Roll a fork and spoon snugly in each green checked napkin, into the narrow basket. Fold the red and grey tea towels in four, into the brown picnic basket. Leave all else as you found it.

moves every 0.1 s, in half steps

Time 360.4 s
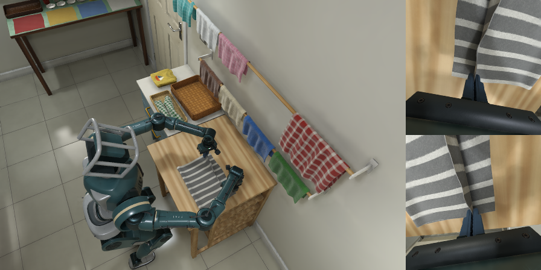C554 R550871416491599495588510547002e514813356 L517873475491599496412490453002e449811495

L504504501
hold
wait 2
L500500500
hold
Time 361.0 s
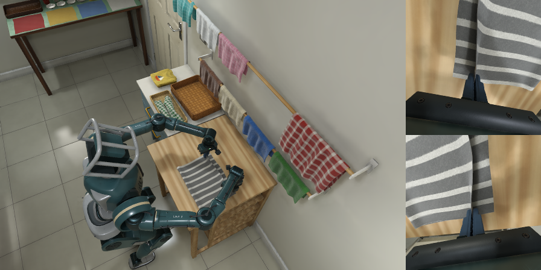C554 R550872416491599495588510547002e514813356 L517873475491600496412490453002e449812494

R500500500500500500510 L500500500499500502510
R502502501500500500506 L502502501499500502506
R504504501500500500503 L504502501500500500507
R507504503 L504502501
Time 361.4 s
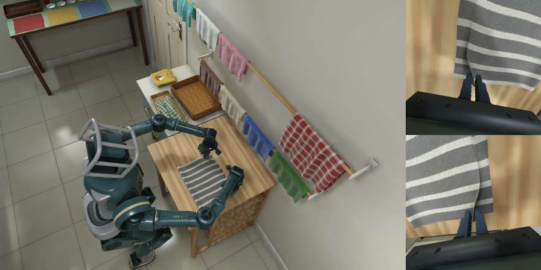C554 R551872416491599495588510547010e514813357 L518874475491599495412490453010e450812493

R509502505500500500504 L506504502500500500505
R511502506 L507504503501500498500
R511502506501500498504 L509500505501500496504
R512500507501500496500 L510498508501500496500
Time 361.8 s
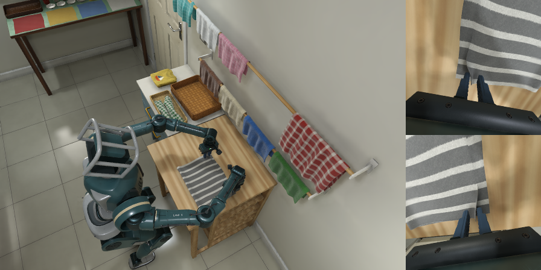C554 R553873417492600495588510547018e514813359 L519874476492600496412491453018e450812492

R512500507504500495504 L512500507501500496504
R514500507504500495500 L515500506501500496500
R514500507502500494503 L514500507502500494503
R515496510502500494500 L516496508505500493500e501490496
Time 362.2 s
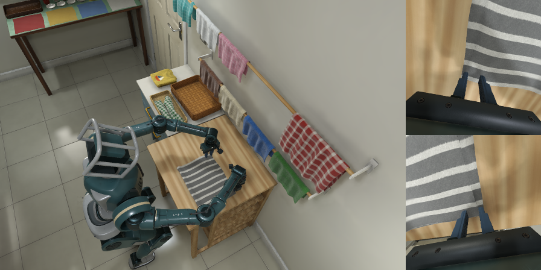C554 R556873419495600497588505547025e514814360 L522874478495600497412495453025e451812491

R519492511505500491503 L519492511505500491503e504488495
R520488510506500489500 L522488510506500489500e501488498
R516484508506500489503 L516486508506500489503
R504482508503508493500 L511482506503510493500
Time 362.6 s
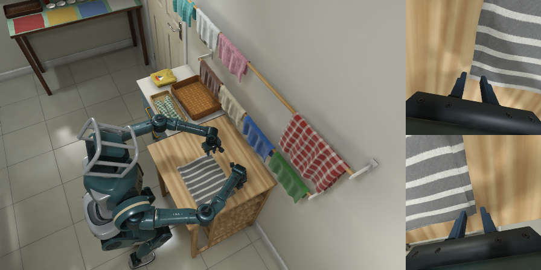C554 R560870421502600501589497546031e514812360 L526871480502600501411503454031e451810491

R489476507501522496503 L502478505501524496503
R471472508501532498500 L497474503500534500500
R458468510500534500503 L494472504500536500503
R448466513500534500500 L494470504500536500500
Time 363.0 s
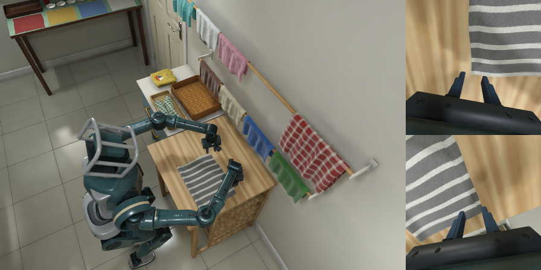C554 R554865422504600501596496528037e514810357 L526867480504600501404504473037e450807493

R448468513500532500503 L492474504500534500503
R455474511500534500500 L493478502500534500500
R467482507499534502500 L495484502502536501500
R482490504499524502500 L499492502502526501500
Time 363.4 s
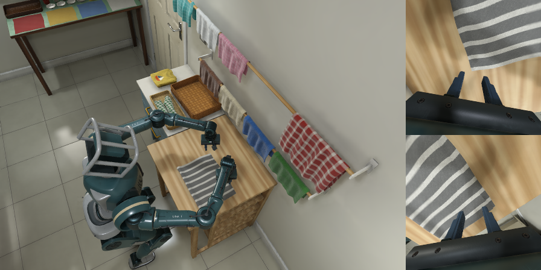C554 R544859425504600500600496502040e514808356 L525862481504600500400504502040e449805495

L500498500
hold
hold
hold
hold
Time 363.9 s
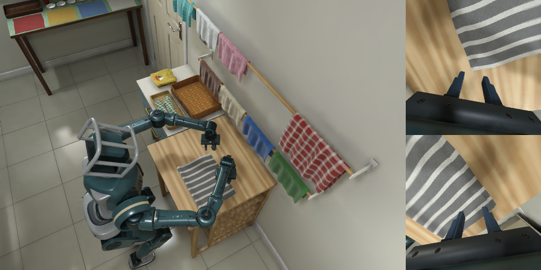C554 R544859425503600500600497500040e514808356 L525862481504600500400504503040e449805495

R490500505500512500500 L500500500498512499500
R476500508500524500503 L498500499498522499503
R457500512498528499500 L496500499500528500500
R443498515498528499504 L496502499500528500500
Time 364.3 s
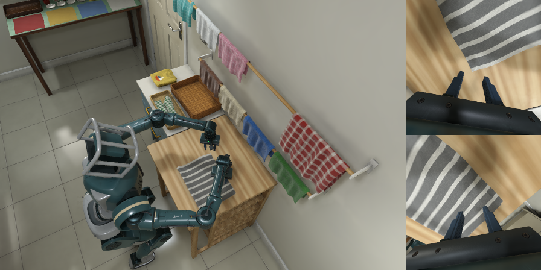C554 R537859427503600498599496484044e514808356 L524862481504600499402504519043e448806496

R426498521498530499500e501494509 L496502499498528499500e499494504
R415498528500530500500e500490511 L496502499498526499500
R407496531500530500500e499494519 L494500498500526500500
R405496533498530499500e498502533 L493502495499528502503
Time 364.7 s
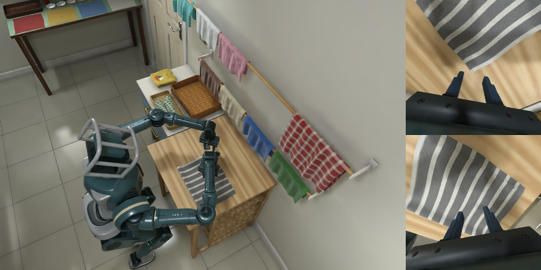C554 R519858432504600497593496463044e514807358 L523862480503600497408504538044e448805497

R404498534497530501500e497502542 L495502496500528500500
R409500537499528502504 L495504496498528499500
R420498536500530500500 L494504498498528499500
R431498536500530500500 L494504498500528500500
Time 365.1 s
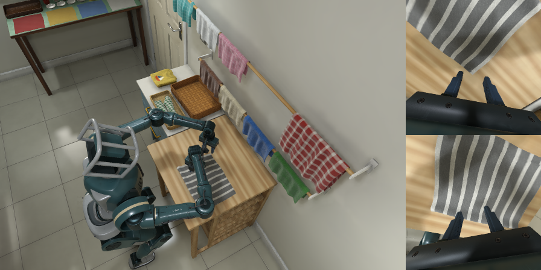C554 R501858440503600496583495444048e513807368 L522863480503600496418505556046e447806498

R441506538498530499500 L494508498500528500500
R446516542499530497500 L497514497499528497500
R449526545499528497500 L497522497497528497500
R451532546499528497500 L497526497499528497500
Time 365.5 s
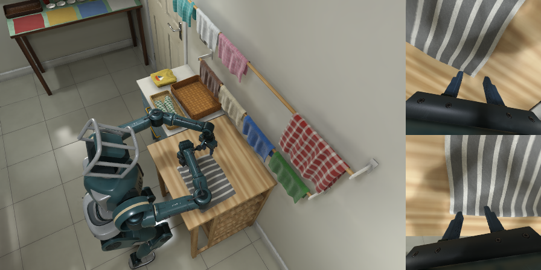C554 R490862449503600494569493428048e510809379 L521866479503600494431507572046e446808499

R457536541499530497500 L497528497499530497500
R463534537500530496500 L497528497499530497500
R471528527499528497500 L497522497500528496500
R480520518499528497500 L499516497500526496500e496504505
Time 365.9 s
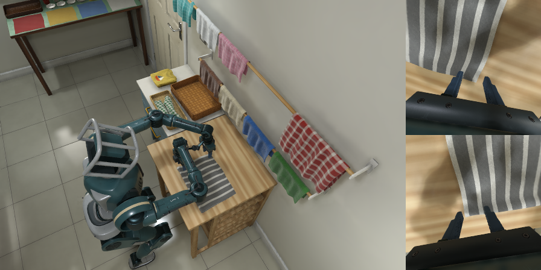C554 R482868456504600492552491415048e506813390 L520871478505600492449509585046e445811500

R492510510499518497500 L500508500499518497500e497498503
hold
hold
L500500500
hold
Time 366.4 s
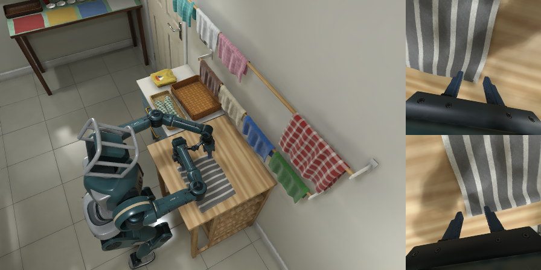C554 R482869457505600491547490412048e505813392 L520872478505600492453510588046e445811501

R500500500
R498506499 L500504500
R498516499 L499512502
R496524500 L499520502
R496528500 L499526502
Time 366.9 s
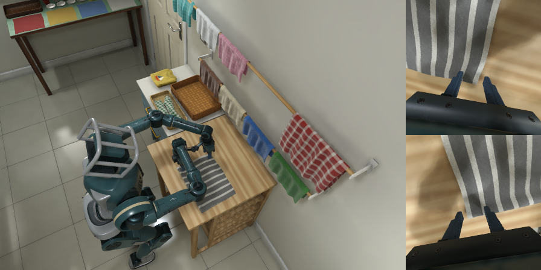C554 R481872457504600491547490412048e505815392 L520874478505600492453510588046e445812501

R496526500 L499524502
R498520499 L499516502
R500514500 L500510500
R500510500 L500510500
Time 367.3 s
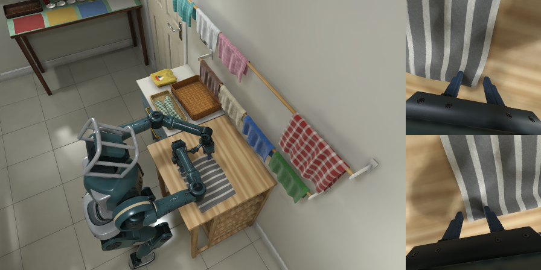C554 R481876457504600491547490412048e504817392 L520878479505600492453510588046e445814500

R500508500 L500508500
R500508500 L500506500
R500508500
hold
hold
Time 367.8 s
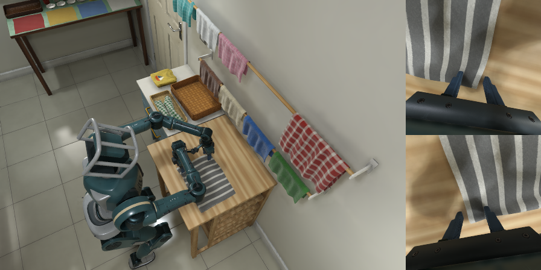C554 R481877457505600492547491412048e504818392 L520879479505600492453509588046e445815500

R501508498498500499496 L501504498498500499497
R501508496498500499493 L501504496498500499494
R502506494496500499492 L503504493496500499500
R504506489494500498495 L505504491496500499495
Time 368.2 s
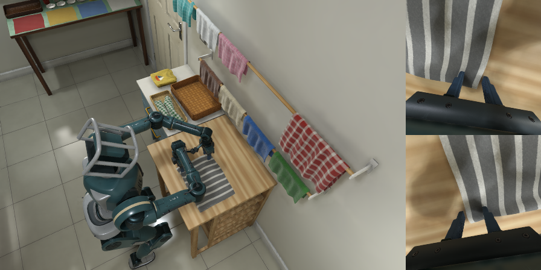C554 R481877457505600492547490412037e504818392 L520879479505599491453510588037e445815500

R506506489 L505504491
R506506489494500498493 L504504491496500499496
R506506489 L504504491494500498500
R506504489494500498496 L504504491494500498495
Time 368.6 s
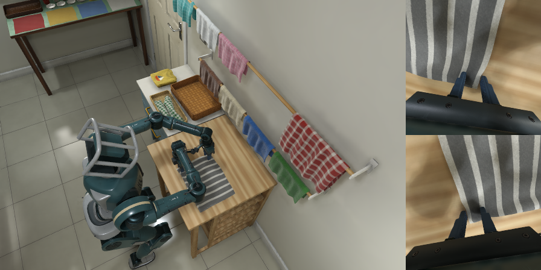C554 R481877456506599490547489413027e504817392 L521879478506599489453512587029e445815500

R506506489494502498500 L504504491
R506504489494502498495 L505504491494500498494
R506504489493500497500 L505504491
R505504491494500498496e499494504 L505502491495500496496
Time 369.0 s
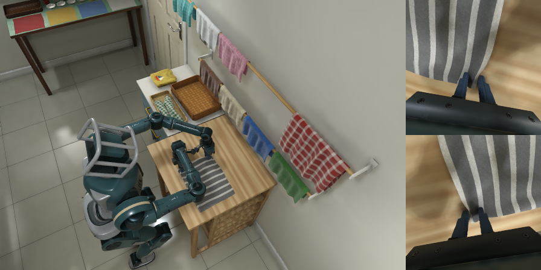C554 R482877455507599488547486413019e504817392 L521879477507599487453514587020e445816500

R505504491494500498500e499494502
R505504491496500499495e502492501 L503502493496500499495
R505504491496500499500e500500500 L503502493
R505504491496500499496 L505502493498500499496
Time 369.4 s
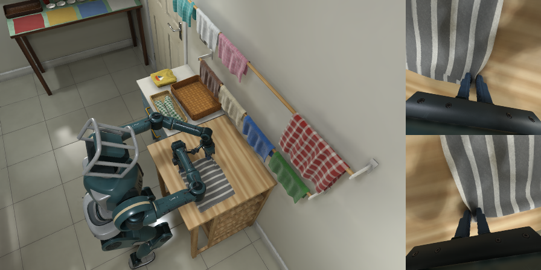C554 R482877454508599486547484413012e504816392 L522879475507599485453517587011e445816500

R505504491 L505502493
R505502493496502499497 L503500497498500499497
R505502493
R504502495498500499497 L503500497500500500497
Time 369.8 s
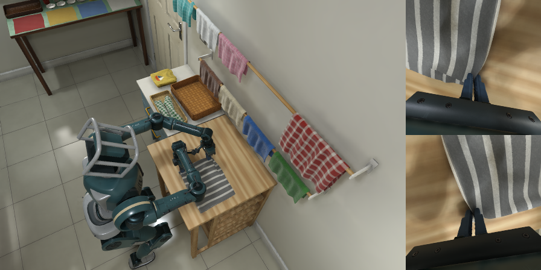C554 R483877453508598485546483413004e504816392 L522879474508598484454517587003e445816499

R502502494 L501500496
R501500496500500500505 L501500496501500498505
hold
L500500500500500500500
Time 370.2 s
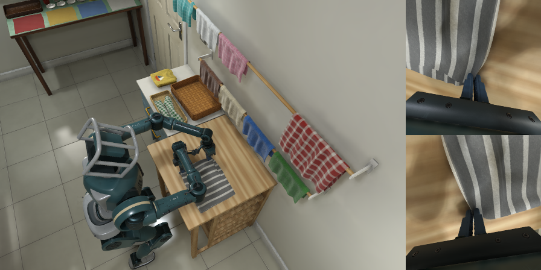C554 R483877452508598485546483413005e505816391 L523879474509598485454517587005e445816499

R500502500500500500497
hold
R500502500500500500505
hold
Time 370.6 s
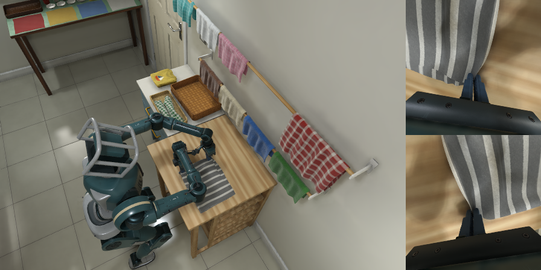C554 R483877452508598484546482413005e505816391 L523879474508598485454517587005e445816499

hold
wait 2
R500502500500500500497 L499500504502500501509
L497498507504500501519
L496498511504500501500
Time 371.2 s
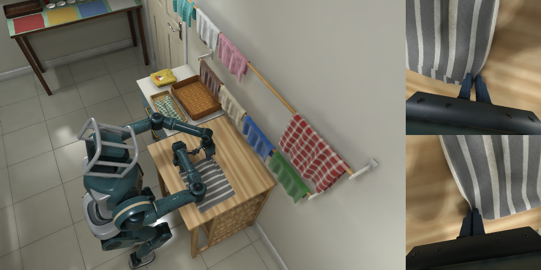C554 R483877452508598484546482413002e505816391 L522879474508599486454516587011e445816499

L494498511503500503517
L494498511505500504500
R500500500500500500504 L496498509506500502509
L496500509506500502500
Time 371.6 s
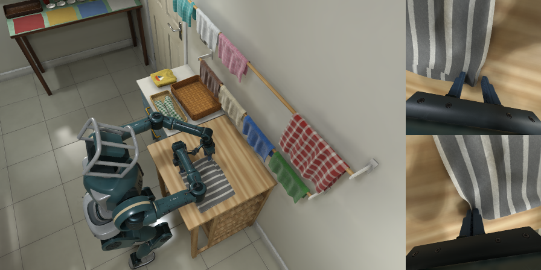C554 R483877452508598484546482413002e505816391 L521878477506599489453512588041e445815500

L495500509505500504509
L495500509505500504500
L495500507506500502500
L498502506
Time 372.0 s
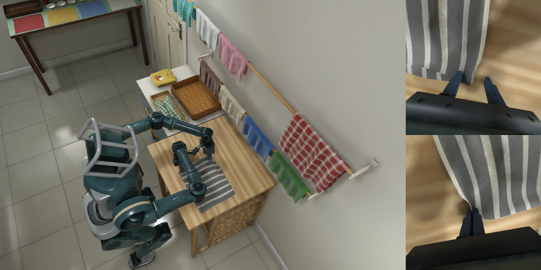C554 R483877452508598484546482413002e505816391 L520878479504600493453508588050e446814499

hold
hold
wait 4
L498500499
hold
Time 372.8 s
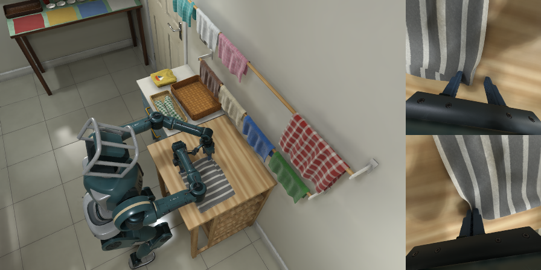C554 R483877452508598484546482413002e505816391 L520879479504600494453507588050e445814500

hold
hold
L501496498502500501500
L500492496
L498488493502500501500
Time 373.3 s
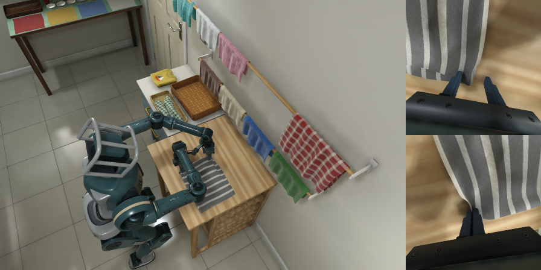C554 R483877452508598484546482413002e505816391 L520878478503600494453506588050e446814499

L498488493501500503500
L499494491
L500502489502500501500
L500508489
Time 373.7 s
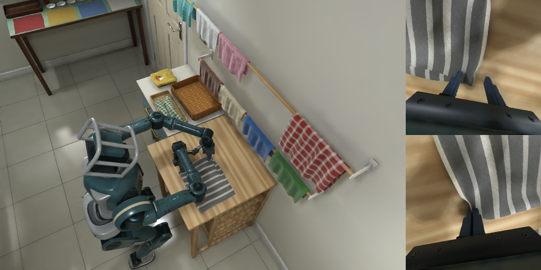C554 R483877452508598484546482413002e505816391 L520877477502600495453505588050e446813499

L499510491502500501500
L500510496
L500510500
L500510500
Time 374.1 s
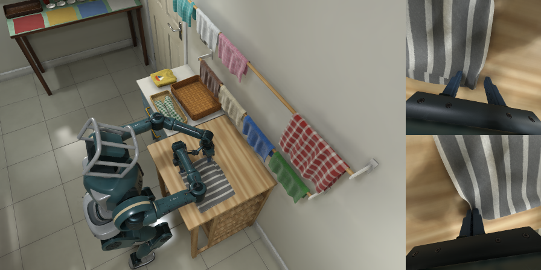C554 R483877452508598484546482413002e505816391 L519879475502600496453504588050e447814498

L500508500
L500506500502500501500
L500506500
L500506500500500500503
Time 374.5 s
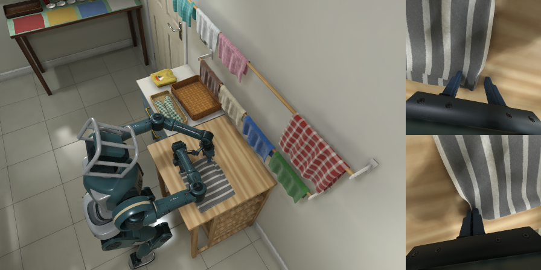C554 R483877452508598484546482413002e505816391 L519880475502600497453503588050e447815497

L500506500500500500503
L499506502
hold
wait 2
L500506500500500500494
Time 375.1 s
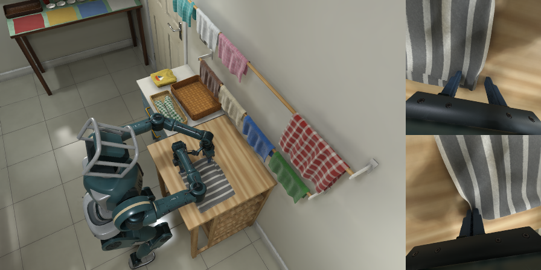C554 R483877452508598484546482413002e505816391 L520879475502600497453503588053e447815497

L501506498
L504506495500500500493
L503506493499500502493
L503506493499500502493
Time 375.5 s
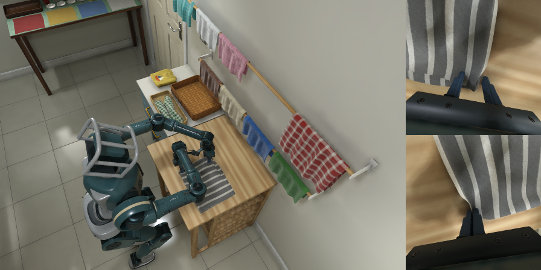C554 R483877452508598484546482413002e505816391 L520879474502600497453504588038e447815496

L502506494500500500494
L502506494
L501506496500500500496
L502506494
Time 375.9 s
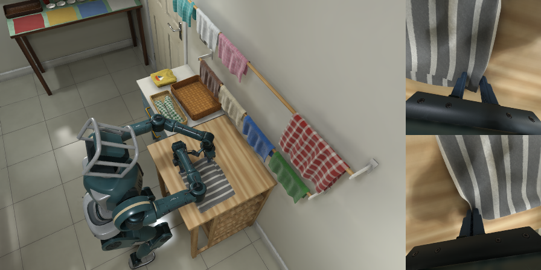C554 R483877452508598484546482413002e505816391 L521879473502600497453504588030e448815496

L501506496499500502497
L501506496
L501506496500500500496
L502506494
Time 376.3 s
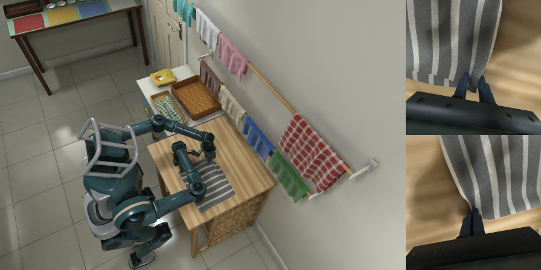C554 R483877452508598484546482413002e505816391 L521879473502600496453504588023e448815495

L501506496498500499496
L502506494
L501506496498500499496
L502506494
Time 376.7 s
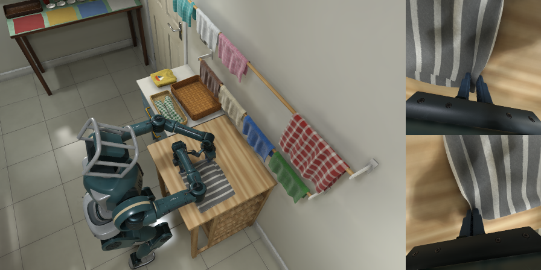C554 R483877452508598484546482413002e505816391 L522879472503600495453506588014e448815495

L501506496500500500497
L502506494
L502506494497500501496
L502506494
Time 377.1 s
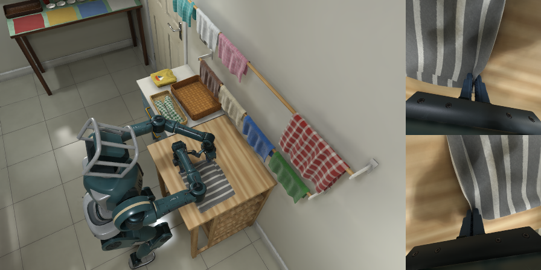C554 R483877452508598484546482413002e505816391 L522879471503600494453506588008e449815494

L501506496498500499497
L501506496
L501506496
hold
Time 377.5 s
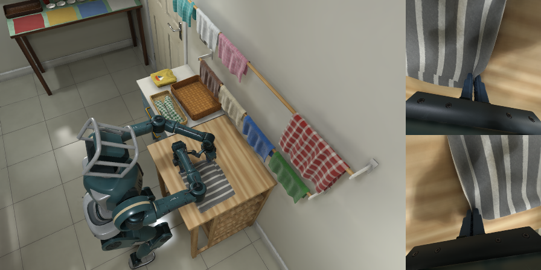C554 R483877452508598484546482413002e505816391 L522879470504600494453507588006e449816494

hold
L499506497500500500509
hold
hold
L500506500
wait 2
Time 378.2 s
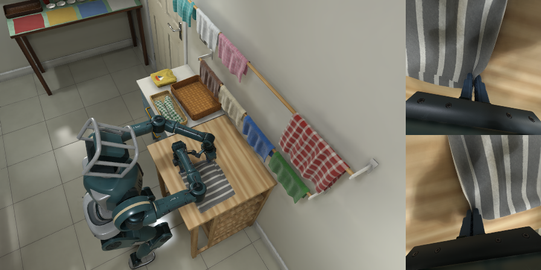C554 R483877452508598484546482413002e505816391 L522879470504600494453507588007e449816494

L500506500499502502504
Le501494498
L500506500500500500500
hold
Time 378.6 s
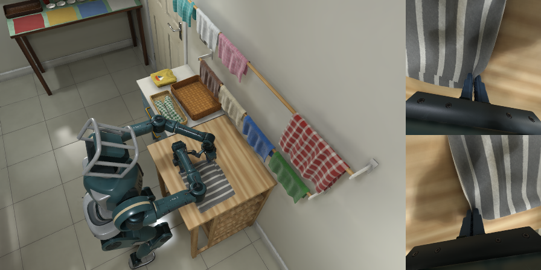C554 R483877452508598484546482413002e505816391 L522879470503600494453507588006e449815494

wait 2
L500506500500500500504
hold
R503498499 L501502498498500499500
R503494497502502501500 L501496496496502499500
R505484491504504501500 L503486493494504498500
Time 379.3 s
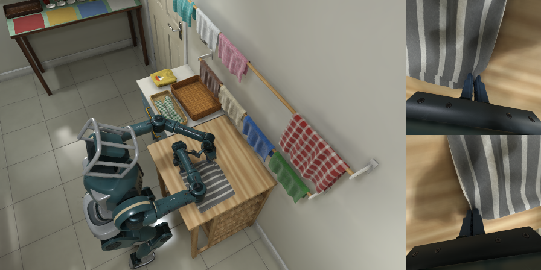C554 R484877452508599485546483413002e505816390 L523879470504600493454508588005e449815494

R507476488 L504472491494504498500
R508470484502502501500 L504464489494502498500
R508466484501504503500 L507462488494502498500
R511460481501500503500e513472477 L507458488495500496500
